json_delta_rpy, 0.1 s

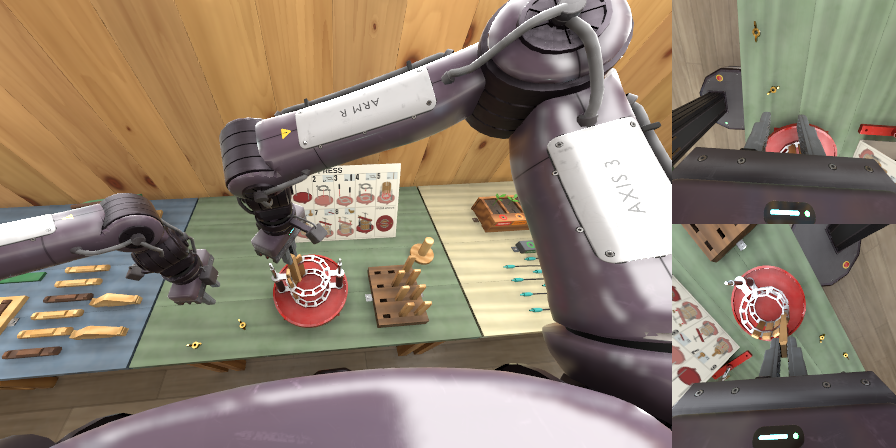R 396 73 334, -1 -1 -100, -86 51 0, 9. L 377 286 221, 1 0 -100, 100 -3 1, 34. Base. Camera 131 -3 777, 61 -7 -79, -10 -99 0

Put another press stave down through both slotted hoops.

{"right": {"position": {"x": -0.1, "y": 1.2, "z": -9.8}, "grip": 0.00}}
